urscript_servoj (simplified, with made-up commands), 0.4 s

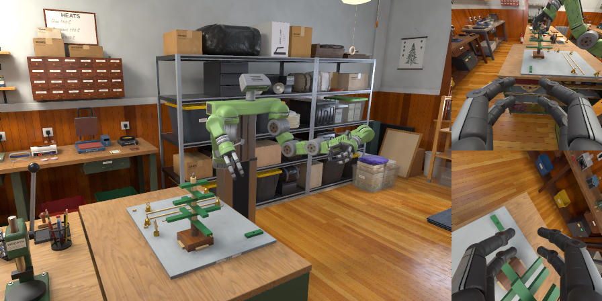R joints 38 25 72 48 95 -154 76, 575 -443 312, 59 11 -80, 72 -51 46, 36, tips 18 -26 147, 18 26 147, -18 26 147, -18 -26 147. L joints 14 41 51 29 133 -145 83, 631 99 321, 3 -92 -39, -100 -3 0, 38, tips 18 27 147, 18 -27 147, -18 -27 147, -18 27 147. Torso joints 660. Base. Camera 1635 -1133 749, -83 49 -25, 51 86 0
right: servoj([0.6697, 0.4279, 1.2520, 0.8447, 1.6598, -2.6881, 1.3233])
right: rq_move(182)
right: set_thumb([0.018, -0.026, 0.147])
right: set_index([0.018, 0.026, 0.147])
right: set_middle([-0.018, 0.026, 0.147])
right: set_ring([-0.018, -0.026, 0.147])
left: servoj([0.2398, 0.7071, 0.8877, 0.5076, 2.3194, -2.5349, 1.4482])
left: rq_move(179)
left: set_thumb([0.018, 0.027, 0.147])
left: set_index([0.018, -0.027, 0.147])
left: set_middle([-0.018, -0.027, 0.147])
left: set_ring([-0.018, 0.027, 0.147])
set_torso([0.660])
set_base([0.000, 0.000, 0.0000])

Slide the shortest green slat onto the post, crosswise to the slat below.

right: servoj([0.6041, 0.4084, 1.1721, 0.9544, 1.6215, -2.7881, 1.0336])
right: rq_move(183)
right: set_index([0.018, 0.025, 0.147])
left: servoj([0.2399, 0.7079, 0.8883, 0.5067, 2.3203, -2.5353, 1.4489])
left: set_thumb([0.018, 0.026, 0.147])
left: set_ring([-0.018, 0.026, 0.147])
set_base([0.000, 0.000, -0.0001])
